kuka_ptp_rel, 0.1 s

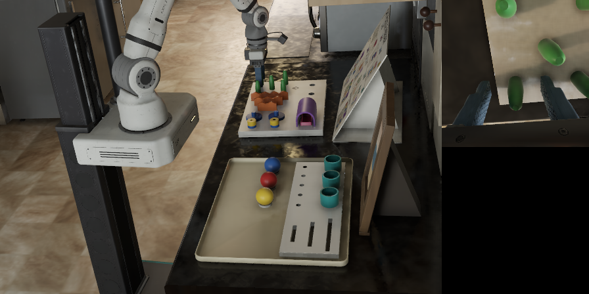R joints -52 28 119 0 33 46, 341 355 43, 0 -1 -100, 10 -99 1, 58. Torso joints 563. Base. Camera 871 -1664 939, -29 83 -48, 96 27 -11

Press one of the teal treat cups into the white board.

PTP_REL {A1 0.15, A2 -1.58, A3 -0.37, A4 0.01, A5 1.95, A6 -0.16}
